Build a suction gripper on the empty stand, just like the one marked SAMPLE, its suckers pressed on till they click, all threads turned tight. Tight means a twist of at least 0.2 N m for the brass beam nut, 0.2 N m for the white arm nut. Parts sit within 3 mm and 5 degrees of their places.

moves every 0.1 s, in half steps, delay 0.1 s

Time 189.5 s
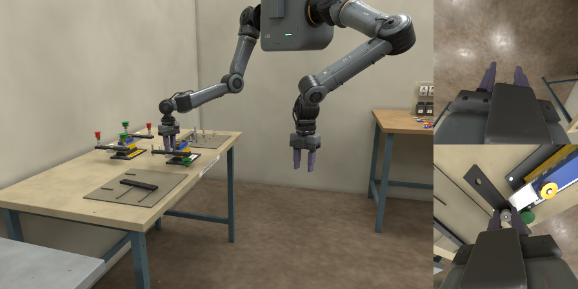C516 R440615633499600500584501554025e519538664 L576603526500600500423500564041e636491511

R504500498498602499500
R504500498498588499500
R504500498501564498500
R504500498501538498510
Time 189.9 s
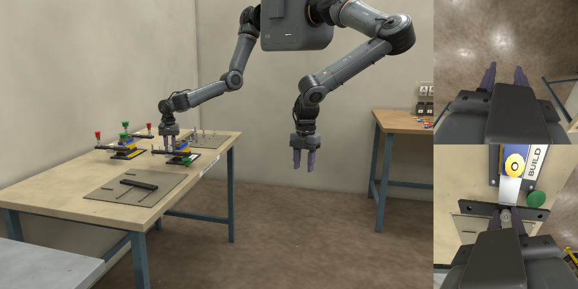C516 R440615633499600499599501487025e517534657 L576603526500600500423500564041e635491511

hold
hold
R504500498498498499500
hold
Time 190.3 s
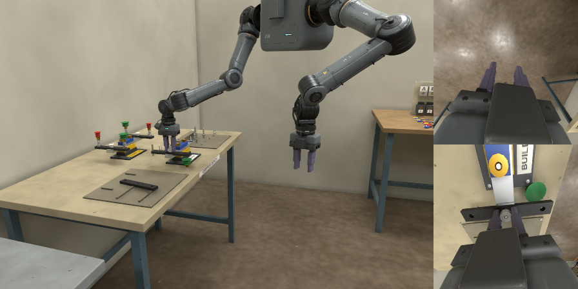C516 R441615633499600499597500475032e517533656 L576603526500600500423500564041e636490511

hold
R496498499500490500500
R497498501500476500500
R499500502502452501500
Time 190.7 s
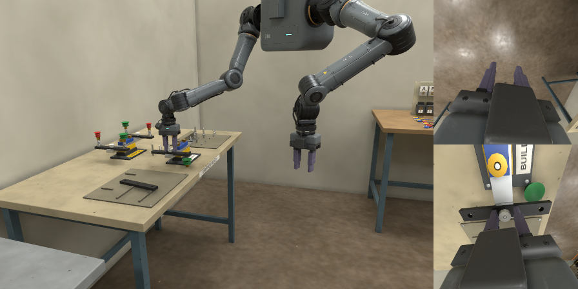C516 R441615633500600499598500480035e517534657 L576603526500600500423500564041e636491511

R499500502502422501500
R500500500500404500500
R500500500499398502500
R500500500499396502500
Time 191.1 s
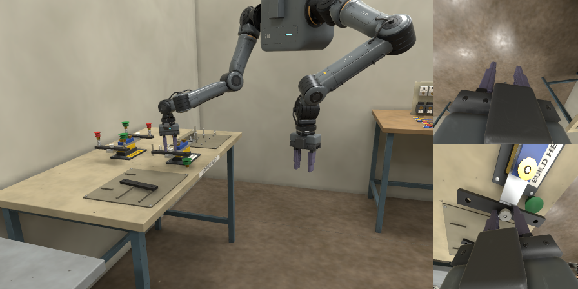C516 R441615633500600500592500540035e519537664 L576603526500600500423500564041e636490511

R500502500500398500500
R500500500500398500500
R500500500498398499500
R499500502498398499500
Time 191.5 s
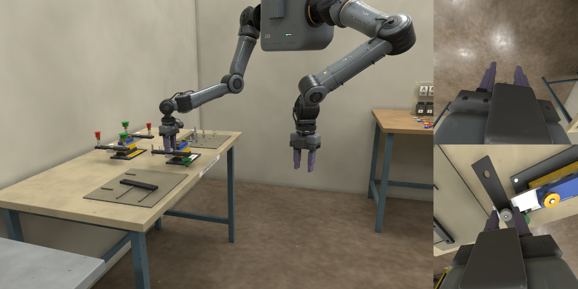C516 R441615633500600500535500594035e520540671 L576603526500600500423500564041e636490511

R499500502499398502500
R500500500499398502500
R500500500500398500500
R498500499500400500500
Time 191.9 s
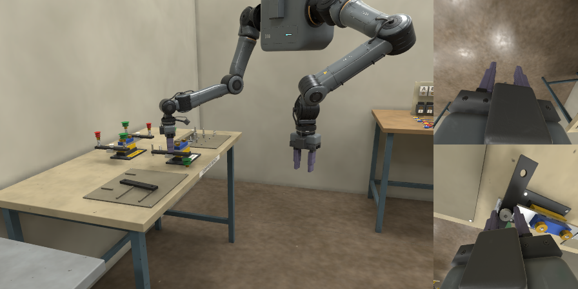C516 R441615633499600500458500591035e518540676 L576603527500600500423500564041e636490511

R500500500498400499500
R500500500498398499500
R497498501500398500500
R498498499500398500500
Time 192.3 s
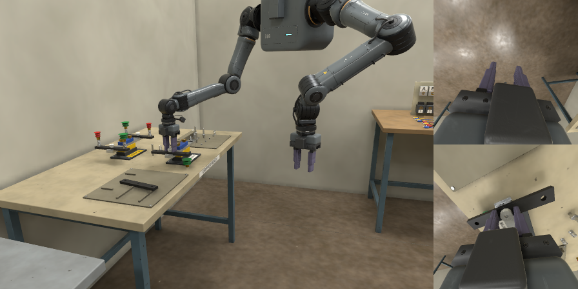C516 R441615633500600500406500535035e514539679 L576603526500600500423500564041e636490511

R500500500500398500500
R502500501500398500500
R500500500498398499500
R500500500498398499500
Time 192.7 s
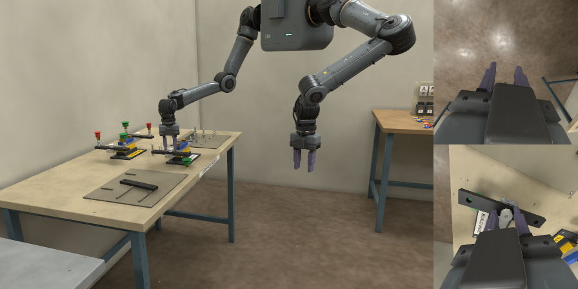C516 R441615633499600500409499458035e507537682 L576603526500600500423500564041e636490511

R498500499500398500500
R500500500500400500500
R500500500500400500500
R499500502500398500500
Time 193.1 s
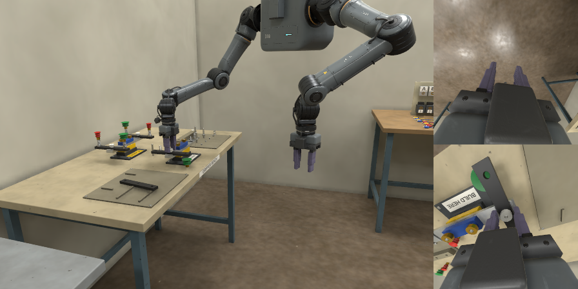C516 R441615633499600500465500406035e498531685 L576603526500600500423500564041e636490511

R499498502500398500500
R500498500498412499500
R500500500498438499500
R500500500500464500500
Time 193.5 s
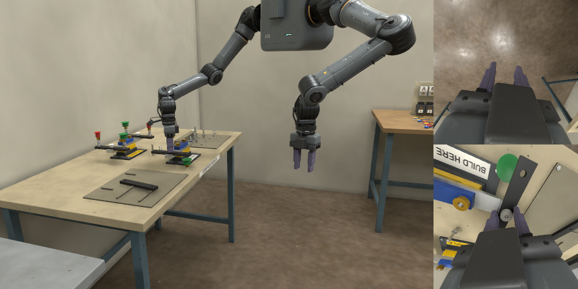C516 R441615633500600499534499406035e492527687 L576603526500600500423500564041e636490511

R500500500500484500500
hold
hold
R498500499500502500475
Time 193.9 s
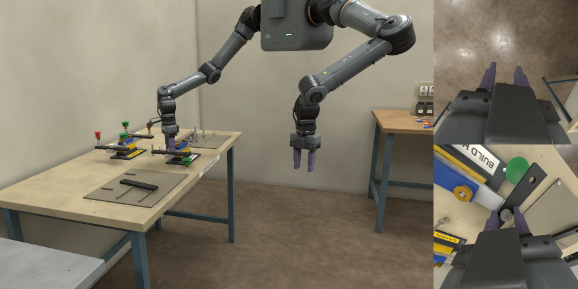C516 R441615633500600499545499411035e491526687 L576603526500600500423500564041e636490511

hold
hold
hold
hold
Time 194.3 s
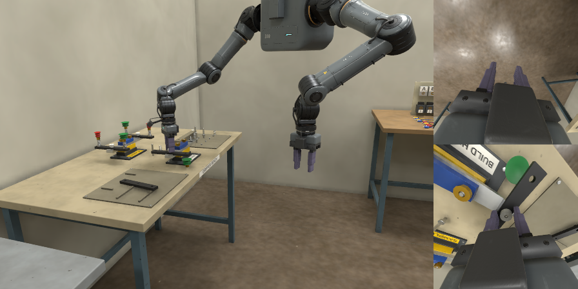C516 R441615633500600499544499410033e491526687 L576603526500600500423500564041e636491511

hold
hold
R502500501500506500500
R502500501500510500500e508508498
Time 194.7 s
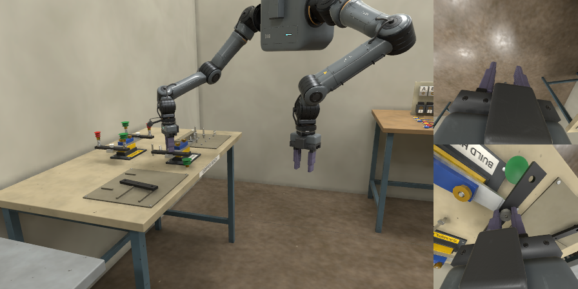C516 R441615633500600499544499410024e491526687 L576603526500600500423500564041e636491511

R502500501500512500500
R500500500500512500500
R502502501500512500500
R502502501500520500500
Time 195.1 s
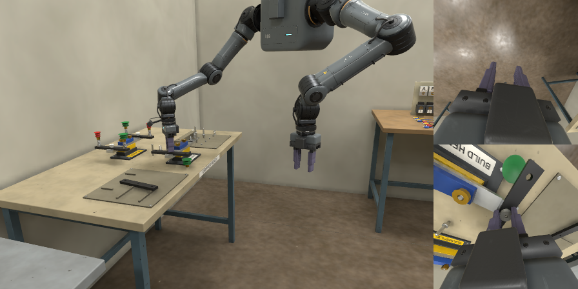C516 R441615633500600499535499406024e493527687 L576603526500600500423500564041e636491511

R502502501500552500500
R500502500500586500500
R500502500501604498500
R502502501499608497500e542528487
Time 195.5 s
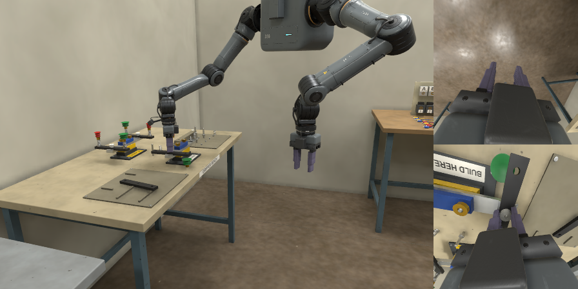C516 R441615633499600499488499401024e497531686 L576603526500600500423500564041e636491511

R502502501498608499500
R502502501500606500500
R502502501500606500500
R502502501498608499500
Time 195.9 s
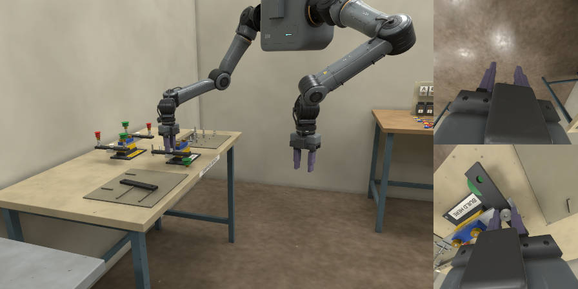C516 R441615633499600500420499440024e506536683 L576603526500600500423500564041e636491511

R502502501498608499500
R502502501500608500500
R502502501501608498500
R503502499499606497500
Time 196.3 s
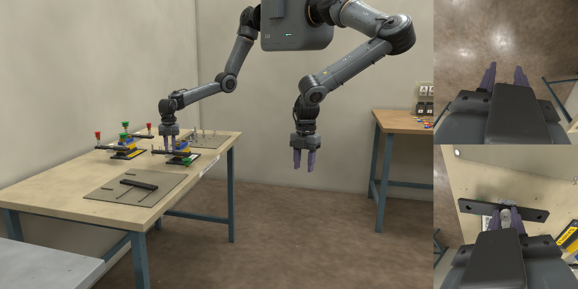C516 R440615633499600500402499518024e514539680 L576603526500600500423500564041e635491511

R503502499498606499500
R503500499498608499500
R503500499499608497500
R503500499499608497500
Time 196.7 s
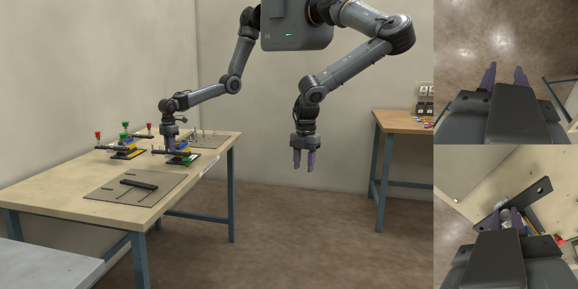C516 R440615633499600500446500584024e518540676 L576603526500600500423500564041e635491511

R503500499498608499500
R503500499498606499500
R503500499498606499500
R503500499498604499500
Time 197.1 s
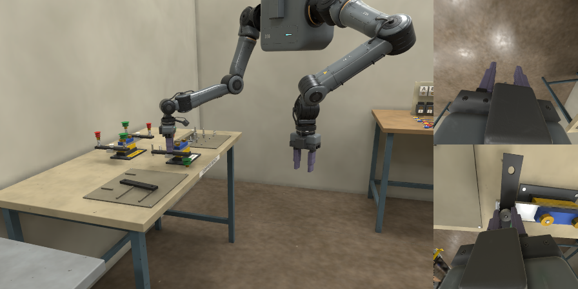C516 R440615633499600500523500597024e520540671 L576603526500600500423500564041e636491511

R503500499498590499500
R503500499498572499500
R503500499498564499500
R503500499498564499500
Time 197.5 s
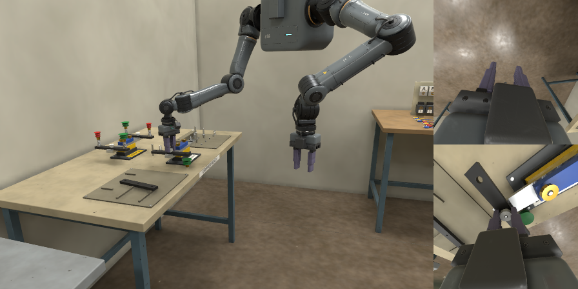C516 R440615633499600500576501565024e519538666 L576603526500600500423500564041e636491511

R502500501498564499500
R502500501500562500500
R502500501501546498500
R502500501501532498500
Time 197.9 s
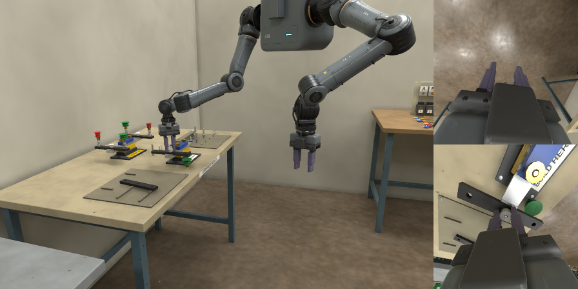C516 R440615632499600499597501525024e518536662 L576603526500600500423500564041e636491511

R502500501500492500500
hold
hold
hold
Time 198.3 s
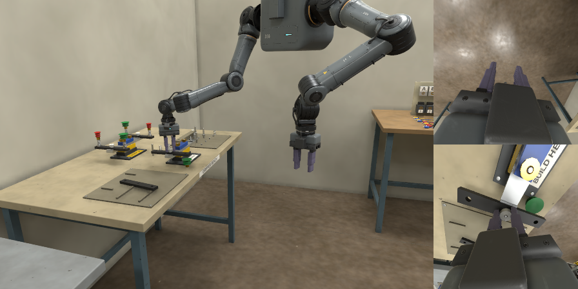C516 R440615632500600499597501525024e519536662 L576603526500600500423500564041e636491511

hold
R502500501500516500500
R502500501500534500500
R502500501500544500500
R502500501500546500500
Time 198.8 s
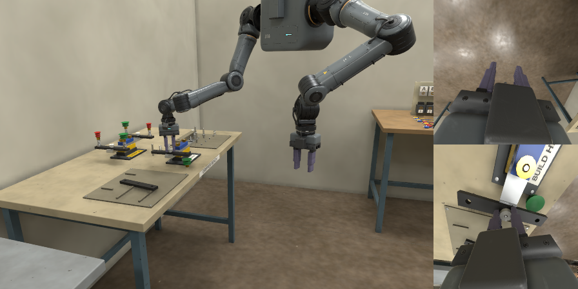C516 R440615632499600499600501510024e518535659 L576603526500600500423500564041e636491511

R502500501501546498500
R502500501501542498500
R502500501500528500500
R502500501500514500513
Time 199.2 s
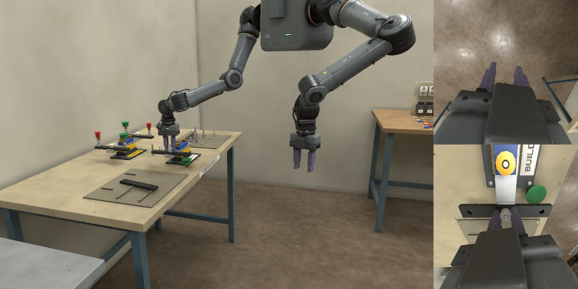C516 R440615633499600499598501481024e517534656 L576603526500600500423500564041e636491511

hold
hold
hold
hold
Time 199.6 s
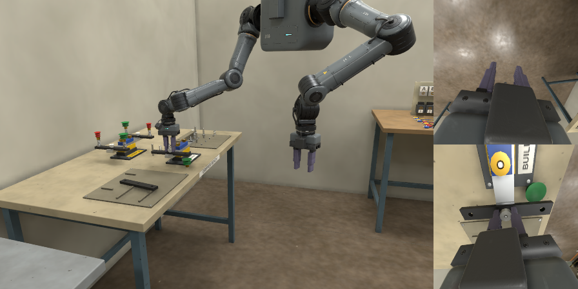C516 R441615633499600499597500477034e517533656 L576603526500600500423500564041e636491511

hold
hold
hold
R500500500
R500498500500498500491
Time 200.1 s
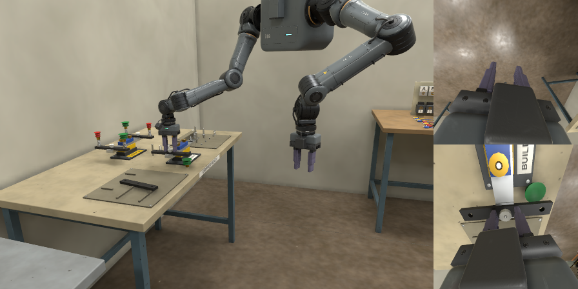C516 R441615633499600499597500477037e517533656 L576603526500600500423500564041e636491511

R501482506
R503464517500498500500
R508460549500492500500
R517464579501486498500
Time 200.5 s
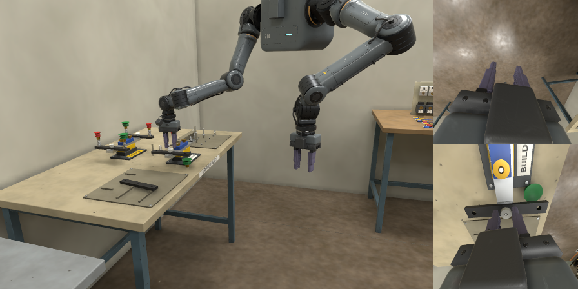C516 R442608637499600499598501480028e519536661 L576603526500600500423500564041e636491511

R521468594501482498500
R520472595500482500500
R522482597501482498500
R523490599501482498500
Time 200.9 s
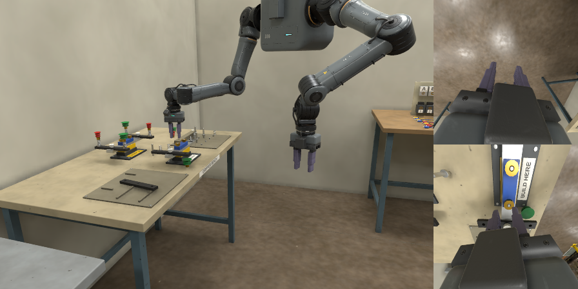C516 R447602658499600500600501493028e523543682 L576603526500600500423500564041e636490511

R523500599501482498500
R523510599500482500500
R521516598500482500500
R522518597501484498500
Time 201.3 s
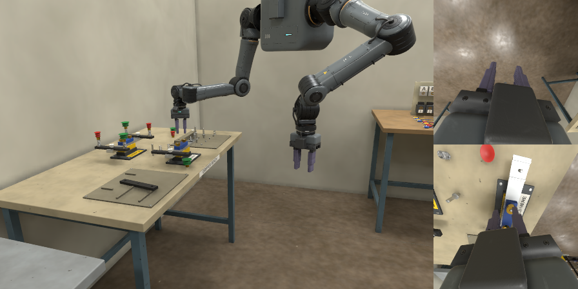C516 R452604680499600499600501507028e532546692 L576603526500600500423500564041e636491511

R521516598501484498500
R521516598500482500500
R522518597502482501500
R522518597502484501500
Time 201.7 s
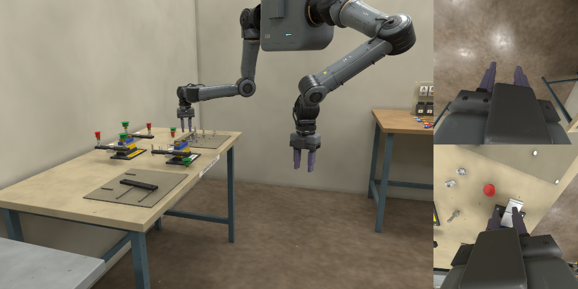C516 R457607701500600500598500520028e540547692 L576603526500600500423500564041e636491511

R521516598502484501500
R520516595500482500500
R521516591500484500500
R520516585502486501500
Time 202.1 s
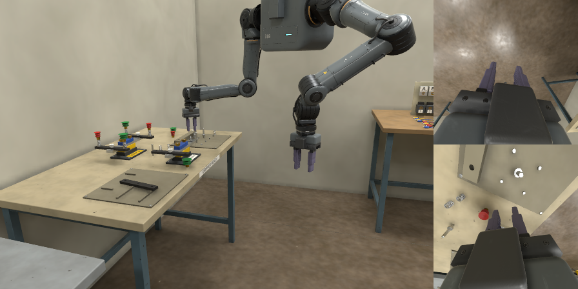C516 R462611722500600499595501533028e541547690 L576603526500600500423500564041e636491511

R516512573503488499500
R513510557501490498500
R507506541500492500500
R505504525
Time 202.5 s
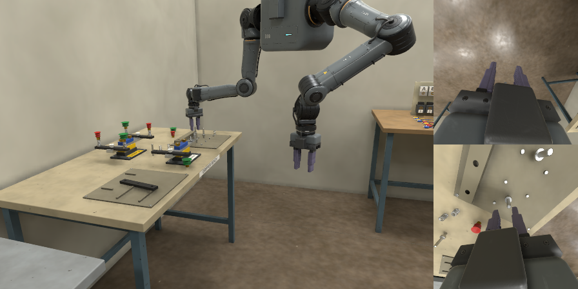C516 R465613735500600500592500540028e539546691 L576603527500600500423500564041e636490511

R503502514502498501500
hold
hold
hold
hold
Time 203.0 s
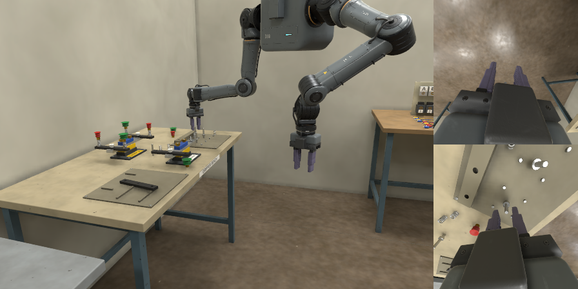C516 R465614737499600500591500541028e539546691 L576603526500600500423500564041e636491511

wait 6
R499500502
hold
hold
hold
R500516500
R501532498
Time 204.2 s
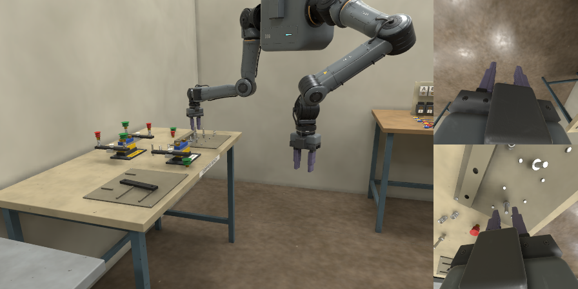C516 R465614737499600501591500541028e538546690 L576603526500600500423500564041e636491511

R502540497498500499500
R501540498
R499532502
R500522500
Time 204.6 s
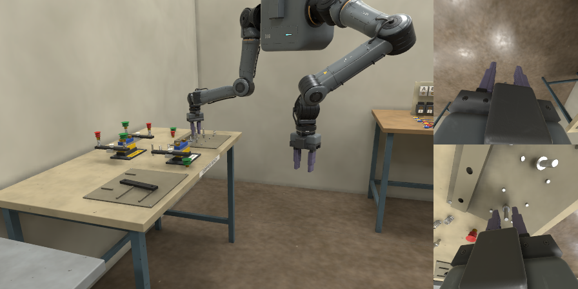C516 R465623737500600500591500541028e534546688 L576603526500600500423500564041e636491511

hold
hold
R500500500500500500472
hold
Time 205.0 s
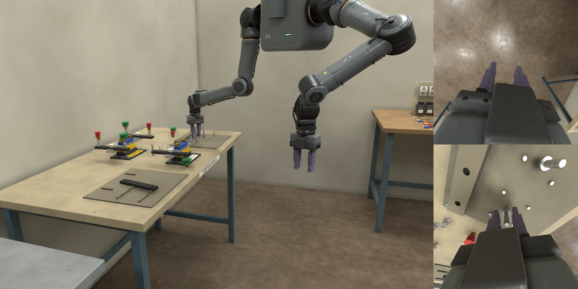C516 R465625737500600500591500541028e534546687 L576603526500600500423500564041e636491511

hold
hold
hold
hold
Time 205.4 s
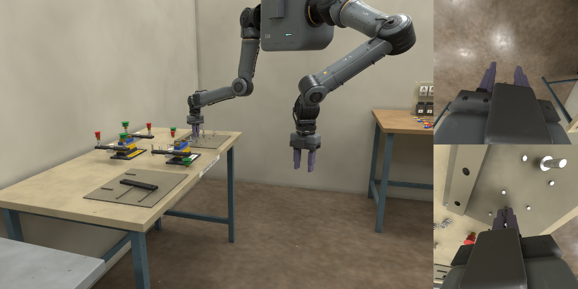C516 R465625737500600500591500541009e534546687 L576603526500600500423500564041e636491511

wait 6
R494486487
R487470469
R474468442
R464474418
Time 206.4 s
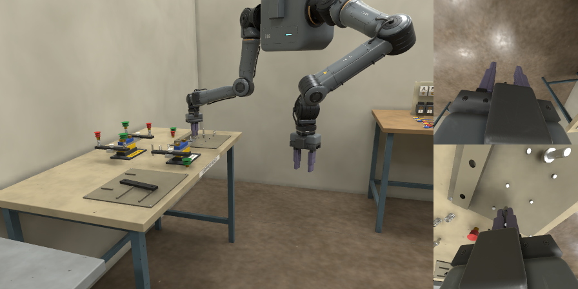C516 R462620730500600500591500541009e536546687 L576603527500600500423500564041e636491511

R458476405
R457474402500498500500
R458474405
R458474405498498499500
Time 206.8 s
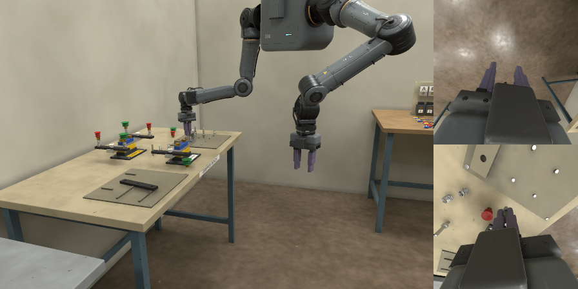C516 R453614709500600500591500542009e534546687 L576603526500600500423500564041e636491511

R458474405
R458474405
R458476405
R458474405
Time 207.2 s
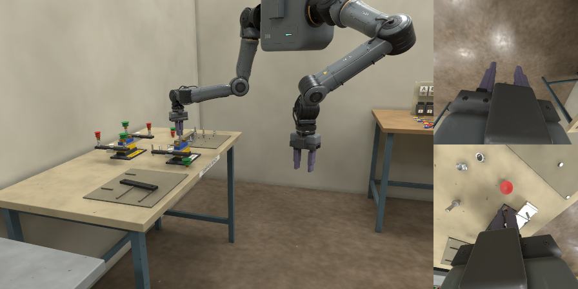C516 R443609688500600500591500542009e526544686 L576603526500600500423500564041e636491511

R458476405500498500500
R459478403
R457480402
R457484402
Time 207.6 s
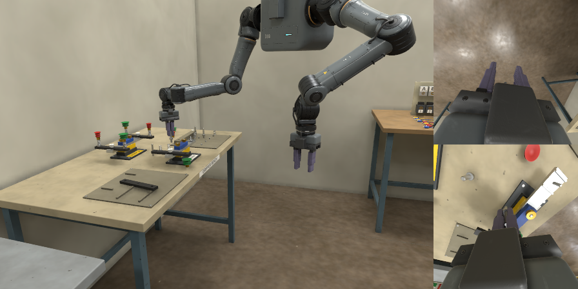C516 R432604664501600500590499543009e515540679 L576603526500600500423500564041e636491511

R459490403
R460496408499498502500
R467498420
R475498437
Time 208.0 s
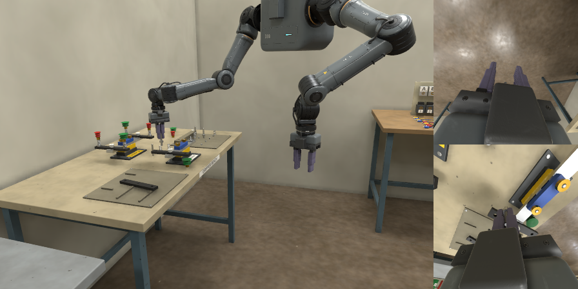C516 R425603647500600500590500544009e505531665 L576603526500600500423500564041e636491511

R481500456
R487500472
R494500487500498500500
hold
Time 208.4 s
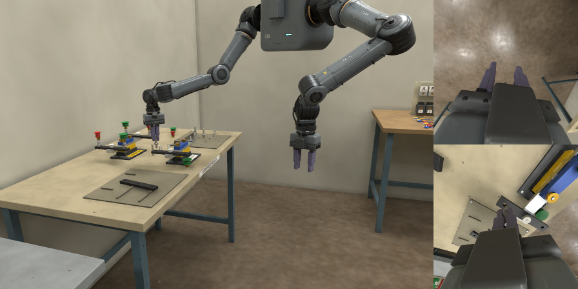C516 R422603640500600500590500544009e502527661 L576603526500600500423500564041e636491511

hold
hold
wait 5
R500502500
R497506501
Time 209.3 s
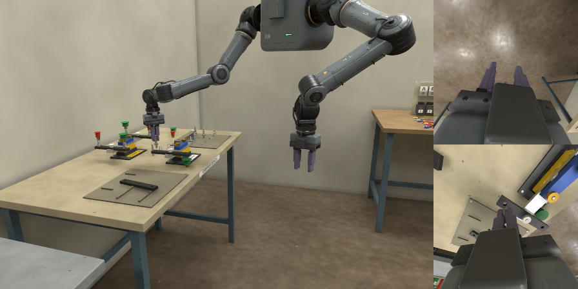C516 R422603640500600500590500544009e502527661 L576603526500600500423500564041e636491511

R496510499
R497510501498500499500
R497510501
R497510501
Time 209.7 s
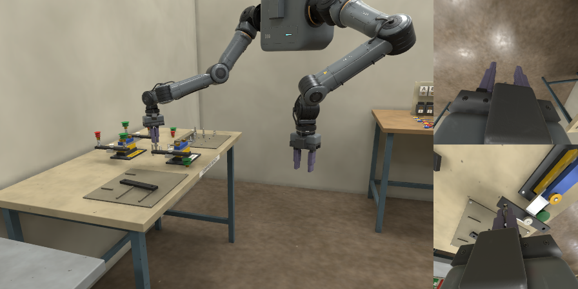C516 R421606640501600499590500544009e500526660 L576603526500600500423500564041e636491511

R500510500
R500510500
R502512501
R500500500
